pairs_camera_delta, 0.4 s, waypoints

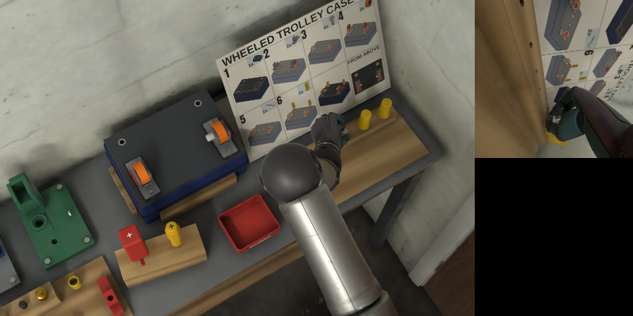R 254 -62 1692, 68 -10 72, -51 -78 37, 3, tips 15 33 124, 16 59 125, 7 44 66, -9 40 58, -21 40 53. Base. Camera 2330, -1 -42 -91

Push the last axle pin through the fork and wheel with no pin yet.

position x=-3 y=-19 z=-42 rotation rx=-0.5 ry=-0.7 rz=+0.4 grip=-3 thumb thumb_x=+1 thumb_y=+9 thumb_z=-2 index index_x=+1 index_y=-8 index_z=-2 middle middle_x=+0 middle_y=+0 middle_z=-4 ring ring_x=-1 ring_y=+1 ring_z=-2 little little_x=+0 little_y=+1 little_z=-1 | base forward=+0 left=+0 turn_left=+0.0
